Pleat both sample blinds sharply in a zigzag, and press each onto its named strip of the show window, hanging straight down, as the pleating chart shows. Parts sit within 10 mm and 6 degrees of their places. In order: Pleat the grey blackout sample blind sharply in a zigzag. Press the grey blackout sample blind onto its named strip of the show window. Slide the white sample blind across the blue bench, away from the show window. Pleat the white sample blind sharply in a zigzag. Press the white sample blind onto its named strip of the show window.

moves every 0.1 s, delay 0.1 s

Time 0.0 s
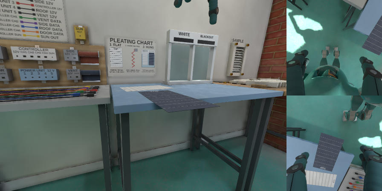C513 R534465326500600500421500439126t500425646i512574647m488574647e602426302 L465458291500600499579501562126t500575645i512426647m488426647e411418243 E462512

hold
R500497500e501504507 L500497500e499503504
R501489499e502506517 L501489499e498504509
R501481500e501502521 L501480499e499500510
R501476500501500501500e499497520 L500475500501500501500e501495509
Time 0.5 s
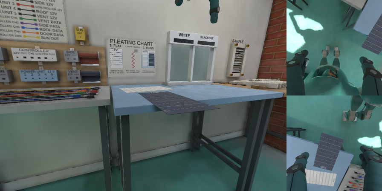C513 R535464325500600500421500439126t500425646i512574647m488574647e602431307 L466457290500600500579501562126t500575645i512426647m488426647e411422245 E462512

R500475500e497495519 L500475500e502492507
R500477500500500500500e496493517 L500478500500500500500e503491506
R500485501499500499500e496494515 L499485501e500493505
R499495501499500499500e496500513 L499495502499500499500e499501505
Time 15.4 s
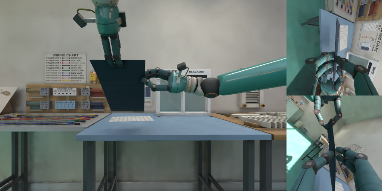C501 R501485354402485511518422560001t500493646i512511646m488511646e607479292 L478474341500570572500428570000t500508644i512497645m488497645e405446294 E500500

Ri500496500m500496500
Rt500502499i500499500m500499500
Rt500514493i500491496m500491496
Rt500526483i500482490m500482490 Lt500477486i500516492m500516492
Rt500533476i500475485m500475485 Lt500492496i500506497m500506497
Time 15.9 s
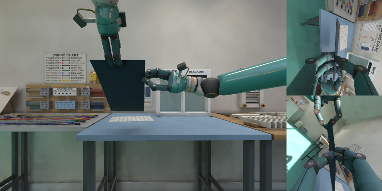C501 R501485354402485511518422560000t500495645i512509646m488509646e607479292 L478474341500570572500428570000t500508644i512497645m488497645e405446294 E500500

Rt500531478 Lt500501500i500499500m500499500
Ri500475486m500475486 Lt500502500i500498500m500498500
Lt500502500i500497500m500497500
Lt500503500i500496500m500496500
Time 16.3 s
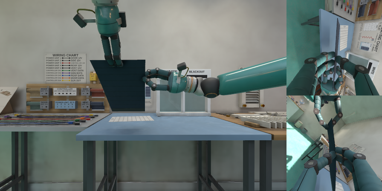C501 R501485354402485511518422560000t500497644i512508646m488508646e607479292 L478474341500570572500428570000t500512644i512494645m488494645e405446294 E500500

Lt500514500i500485501m500484501
Lt500514501i500484501m500484501
Li500486501m500486501
Lt500503501
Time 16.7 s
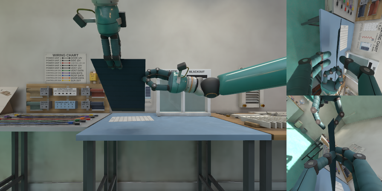C501 R501485354402485511518422560000t500497644i512508646m488508646e607479292 L478474341500570572500428570028t500525645i512480646m488480646e405446293 E500500

hold
hold
hold
L500499498
L500498496
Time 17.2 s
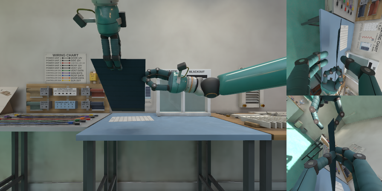C501 R501485354402485511518422560000t500497644i512508646m488508646e607479292 L478474341500570572500428570031t500525646i512477646m488477646e405446293 E500500

L500495492
L500492488
L499493489497503502500
R500500500501500500500 L497496494493508505500
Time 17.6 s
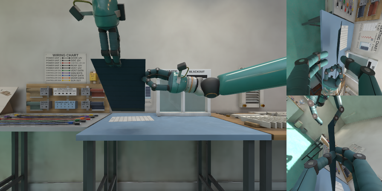C501 R501485354402485511518422560000t500497644i512508646m488508646e607479292 L478471336500571571502429571031t500525646i512477646m488476646e405444293 E500500

R501499502503500500500e499497501 L493497497487515510500
R503498504506500500500 L489495496482522514500e492493492
R507495507512500500500 L486494495478530514500e490496492
R510492509519500500500 L483495496476536511500
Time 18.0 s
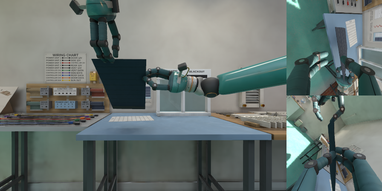C501 R502484356402484509519417552000t500497644i512508646m488508646e606478293 L474470334505587550536452580031t500525646i512477646m488476646e401442290 E500500

R513491511524500501500 L481498499477541506500
R514489512526501501500 L480499501479543501500
R515489511527501500500t500529480 L479501502482544494500
R514488510527501500500 L479503504485544488500
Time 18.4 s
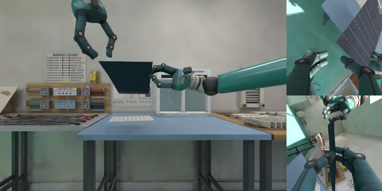C501 R508479360402480503520404517000t500497644i512508646m488508646e603480295 L466469333524597511580474554031t500525646i512477646m488476646e398448290 E500500

R513488508525501501500 L478505506490543481500
R511490506521500501500 L479506508495540476500
R508494504515500500500 L480507510501536471500
R505496502509500500500 L483507511506533467500
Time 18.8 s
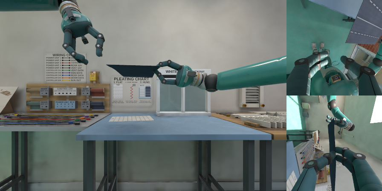C501 R513475363402480496521403487000t500497644i512508646m488508646e600481296 L458471335553583480585447505031t500525646i512477646m488476646e395460291 E500500

R502498501504500500500 L486508511512528463500
L490509512517522461500
L493509513522516461500
L497508513526510462500
